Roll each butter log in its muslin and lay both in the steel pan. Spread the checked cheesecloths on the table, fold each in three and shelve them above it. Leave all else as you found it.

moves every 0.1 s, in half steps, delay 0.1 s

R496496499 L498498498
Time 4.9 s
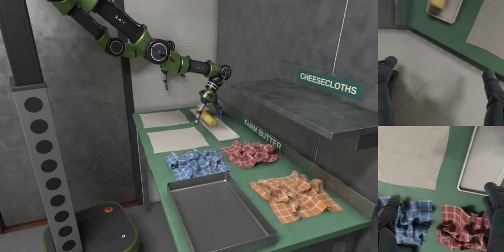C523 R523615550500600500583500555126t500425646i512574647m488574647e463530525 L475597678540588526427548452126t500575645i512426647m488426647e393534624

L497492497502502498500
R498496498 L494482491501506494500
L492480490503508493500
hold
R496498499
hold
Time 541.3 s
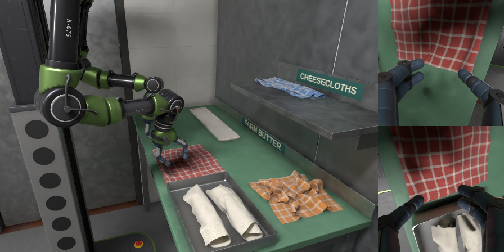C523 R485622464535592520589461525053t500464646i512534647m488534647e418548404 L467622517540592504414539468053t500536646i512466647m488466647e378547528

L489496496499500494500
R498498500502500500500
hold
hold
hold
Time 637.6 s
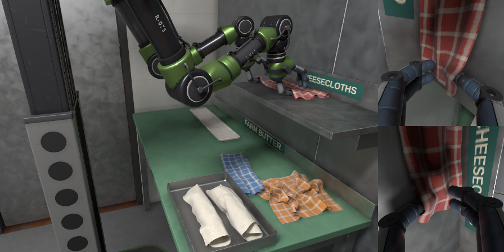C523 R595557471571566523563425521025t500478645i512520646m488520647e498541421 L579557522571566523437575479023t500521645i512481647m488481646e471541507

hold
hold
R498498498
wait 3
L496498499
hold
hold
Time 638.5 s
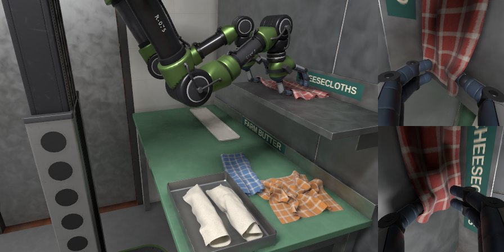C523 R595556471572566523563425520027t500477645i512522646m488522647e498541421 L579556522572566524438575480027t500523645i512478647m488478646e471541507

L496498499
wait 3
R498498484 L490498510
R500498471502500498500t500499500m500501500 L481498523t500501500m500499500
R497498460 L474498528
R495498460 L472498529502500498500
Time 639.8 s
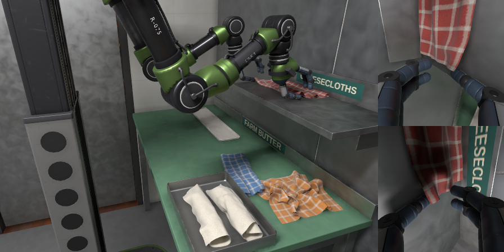C523 R594556460573565523562424520030t500476646i512523646m488523647e495543416 L572556529572565524438576480029t500524645i512477647m488477646e465543509

R476496475501500496500 L468496513501500496500
R472496476503500495500 L465496510503500495500
R472496474501500494500 L464496506503500493500
R470494474503500493500 L462494502503500493500
R470494476501500494500 L463494500
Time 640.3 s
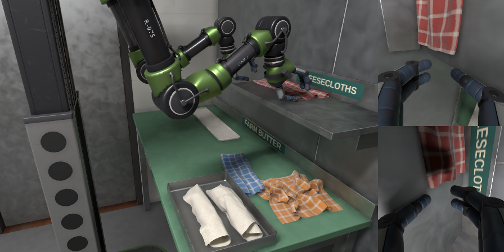C523 R589556454574562524559422519030t500476646i512523646m488523647e489546412 L565556532574562524441578481029t500524645i512477647m488477646e458546509

R476496483501500496500 L473494498501500496500
L485496499
R495498497
hold
hold
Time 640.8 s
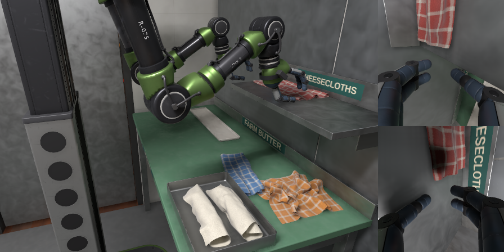C523 R586555452576560525557420519030t500476646i512523646m488523647e484548409 L561555532576560524443580482029t500524645i512477647m488477646e453548508

hold
R488490503502500498500 L490490492502500498500
R477480507501500496500i500501500m500501500 L483480481501500496500t500501500i500499500
R460468515502500491500 L473468469502500491500
R451458517504500489500 L466458458504500489500m500499500
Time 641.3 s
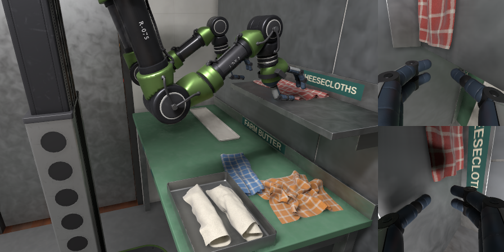C523 R584553453577559525556419518030t500476646i512523646m488523647e483548409 L560553530577559525444581482030t500524645i512477647m488477646e452548508

R443454521505500487500 L461454453505500487500
R443452521505500487500 L460452451505500487500
R451458519504500489500 L466460458504500489500
R462468515502500491500 L475468469502500491500
R477482507 L483482481
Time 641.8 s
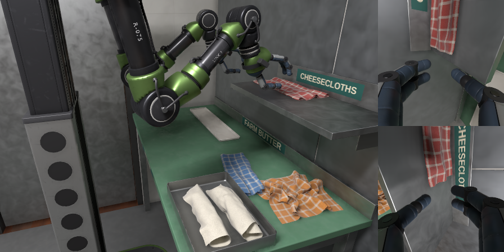C523 R573544457582551526549414516031t500476646i512524646m488524647e476550408 L552544521582551527451586484031t500525645i512476647m488476646e445550505

L492490492
R496496501
hold
hold
hold
R478502495 L479502488
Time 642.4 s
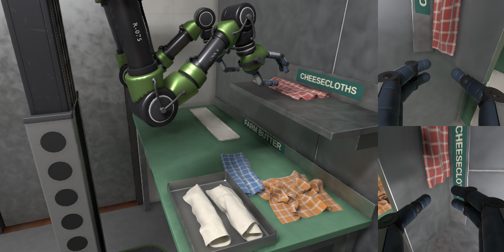C523 R572543458582550527548413516031t500476646i512524646m488524647e475550408 L551542520582550527452587485031t500525645i512476647m488476646e444550504

R455508490500500502500 L458508479500500502500m500501500
R425520484499500504500 L430520462499500504500
R403532481499500504500i500499500 L411530452499500504500i500501500m500501500
R399542478499500504500 L407542449497500505500
R403550479497500507500 L413550452497500507500
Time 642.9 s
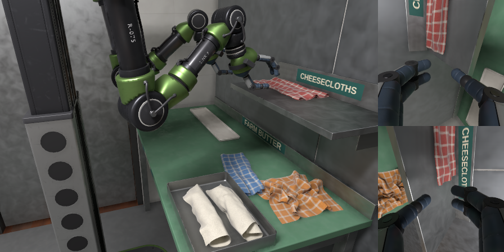C523 R562545456581552526549414516031t500476646i512524646m488524647e467551403 L542545515581552527451586484031t500525645i512476647m488477646e434551503

R418558480498500509500 L427558457498500509500
R431566483496500511500 L440566462496500511500
R441578483495500515500 L452578468495500513500
R447588483494500518500 L456588469494500518500
R451598484494500518500 L462598469494500518500
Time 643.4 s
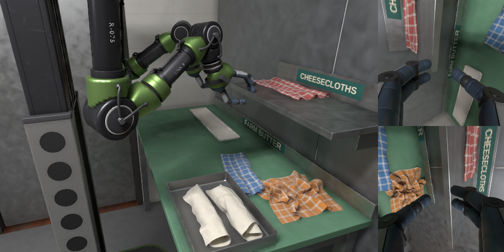C523 R544558451578557525554418517030t500476646i512523646m488524647e452551390 L527558505578557526446582482030t500525645i512477647m488477646e417551505

R456606485494500518500 L467606471494502518500
R462610486496498517500 L474610475494502518500
R469612489496498517500 L483610479494500518500
R475610491496500517500 L493610485494500518500
R480608494495500515500 L502610489495500515500
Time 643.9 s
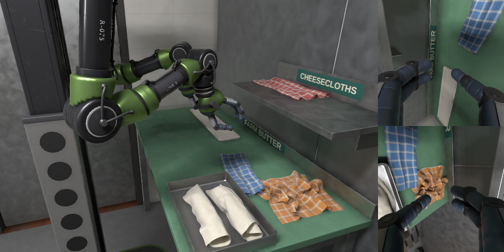C523 R535581448570568523564427521030t500476646i512523646m488524647e444549384 L520581500570568523435573479030t500525645i512477647m488477646e410550507

R485608495495500513500 L508610492495500513500
R489606496497500513500 L513606493496500511500
R491592498496500511500 L515590495496500509500
R496570499 L513570495497502507500
R496542499499500504500 L510540498
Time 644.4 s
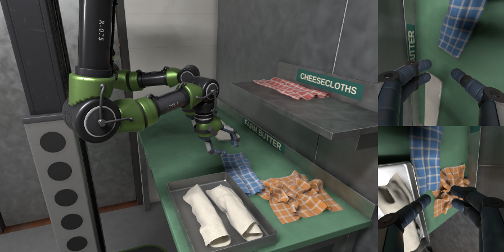C523 R532604447563575520572434523030t500476646i512523646m488524647e444549384 L522604498563575521428566477030t500525645i512477647m488477646e415550506

L504518499498500502500
hold
hold
hold
B498504500
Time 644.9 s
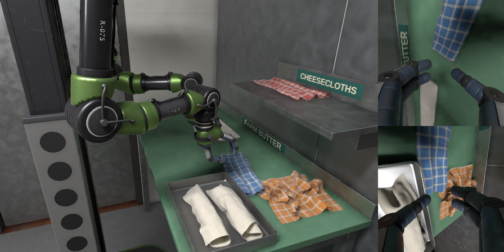C523 R532610447561577520573436523030t500476646i512523646m488524647e445549385 L523610497561577520427564476030t500525645i512477647m488477646e417551505

B493514500
L496498501 B486528500
B480540500
B476547501
B476547501
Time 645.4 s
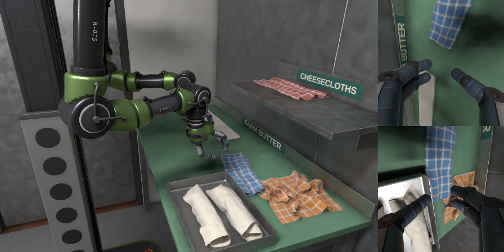C523 R523610457561577520573436523030t500476646i512523646m488524647e437549393 L514610507561577520427564476030t500525645i512477647m488477646e409551513

B480541501
B486528500
B494513500
hold
hold
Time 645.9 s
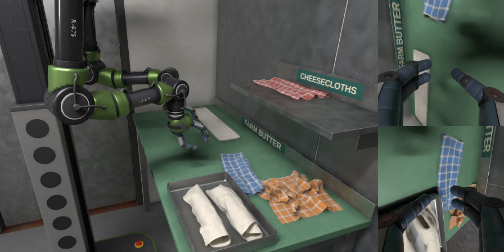C523 R509609471562576520573435524030t500476646i512523646m488524647e423549407 L500609521561576520428564476030t500525645i512477647m488477646e395551528

hold
hold
hold
hold
hold
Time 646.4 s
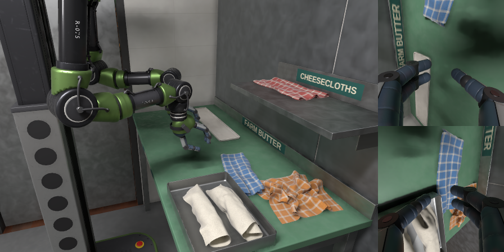C523 R510610470561577520573436524030t500476646i512523646m488524647e424549407 L502610520561577520427564476030t500525645i512477647m488477646e396551527

hold
hold
hold
hold
hold
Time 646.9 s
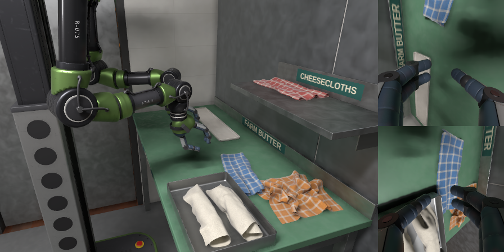C523 R510610470561577520573436524030t500476646i512523646m488524647e423549407 L502610520561577520427564476030t500525645i512477647m488477646e395551527

R505498495m500499500 L510500498t500499500
R514498489t500501500 L527504492
R528500479 L549510483t500496499i500503499m500503499
R539500473498500502500 L563514478t500499500i500501500m500499500
R544500470t500501500i500499500m500499500 L572518476t500497499i500503499m500502499
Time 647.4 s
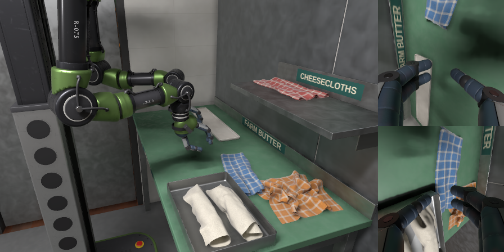C523 R513610468561577520573436524029t500476646i512523646m488523647e424549408 L507611518561577520427564476027t500523645i512478646m488478646e400551527

R546498469i500500501 L572522476t500500501i500500501m500501501
R544500470t500504499i500497499m500497499 L571526478498502502500t500498500i500501500m500502500
R542500470498500502500t500501500i500499500m500499500 L569528478t500500501m500501501
R541498470i500499500 L567528479
R542498470 L565530479
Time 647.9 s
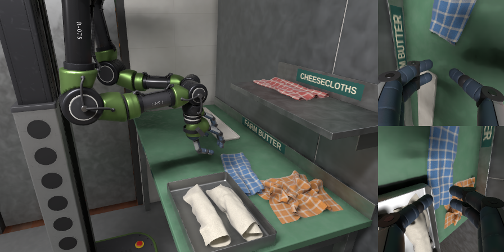C523 R523610461560578520574437524025t500479645i512521646m488521646e426550413 L523616513560577520426563476025t500521646i512479646m488479647e416551524

R541500470i500499500m500499500 L563532480
R542500470498500502500i500499500m500499500 L563534480t500499499m500501499
R542504470t500504499i500497499m500497499 L565538477498500500500t500499500i500501501m500501500
R544506470498502502500t500502500i500498500m500498500 L567540477498500502500t500499500i500499500
R542508470498502502500t500505499i500497499m500497499 L565544477t500496499i500502499m500503499
